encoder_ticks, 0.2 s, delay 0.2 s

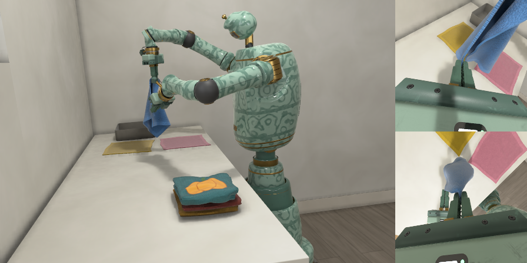R joints 133 20 -113 77 160 -111 127, 519 -119 1188, 0 -2 -100, -66 -75 2, 4. L joints 86 30 -84 105 -132 49 12, 539 -39 1047, 43 -68 -59, -85 -53 -1, 3. Torso joints 331. Base. Camera 548 1587 1282, -13 -97 -22, -99 14 -6
3564,2270,762,2919,3870,789,3493,4,3025,2389,1097,3247,541,2609,2181,3,331,0,0,2048

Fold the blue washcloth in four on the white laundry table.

3532,2285,809,2937,3842,763,3362,0,3083,2404,1078,3230,674,2670,2051,5,333,0,0,2048
